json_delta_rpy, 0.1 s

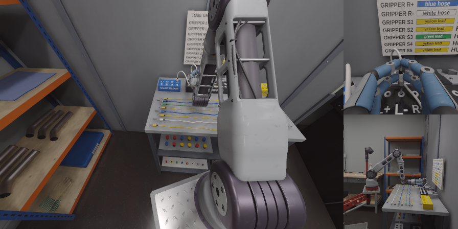R 918 -205 120, 93 -36 3, -36 -93 0, 0, tips 18 -7 146, 18 6 147, -18 11 146, -18 -11 145. Camera 287 166 500, 64 -20 -74, -30 -95 0

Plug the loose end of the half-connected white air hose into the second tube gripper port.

{"arm": {"position": {"x": -0.2, "y": 0.1, "z": -3.2}}}
